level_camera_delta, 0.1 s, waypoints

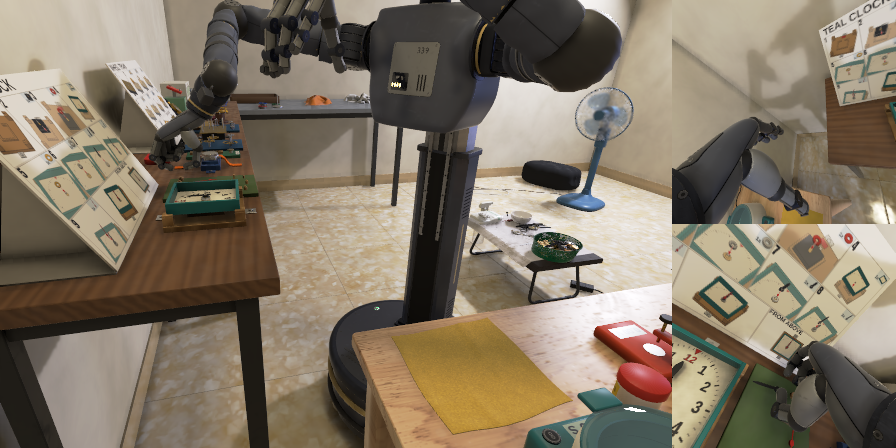R -344 249 841, 0 100 0, -99 0 -17, 9, tips 18 29 107, 18 64 108, 7 43 74, -10 41 66, -22 38 59. L -35 14 526, 0 100 0, 69 0 72, 96, tips 15 12 123, 21 -106 124, 4 -106 125, -13 -107 122, -28 -104 102. Base. Camera 1166, 1 40 92, 100 -2 0

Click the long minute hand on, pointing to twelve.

R492508509500473500501t500500500i500500500m500500500r500500500l501499499 L500500500 B500500500
